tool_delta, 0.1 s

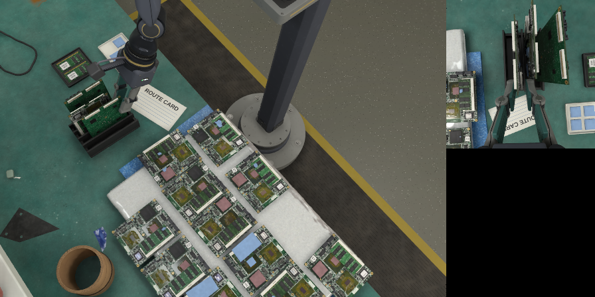R -188 840 445, -37 89 -27, -60 -1 80, 16. Camera 925, 4 93 37, 100 -4 0

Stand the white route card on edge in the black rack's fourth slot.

R500500499500500500506
